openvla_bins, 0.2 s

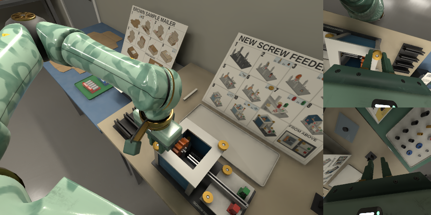R 546 184 264, 0 65 76, 26 73 -63, 22. L -11 102 430, 0 65 76, -73 -52 44, 25. Base. Camera 1381, 0 -65 -76

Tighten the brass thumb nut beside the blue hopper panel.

128 128 128 128 128 128 50 128 128 128 128 160 166 37 128 128 128
